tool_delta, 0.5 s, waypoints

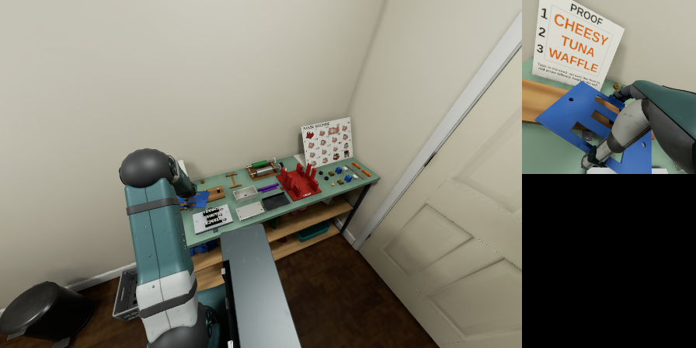R -382 717 614, -26 97 1, 0 -1 100, 96, tips 15 -15 122, 22 111 122, 4 108 125. Base. Head -105 41. Camera 797, 0 66 75, 100 0 0

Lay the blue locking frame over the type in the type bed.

R585449522506500482498t499512503i499488504m500493501 B500500500
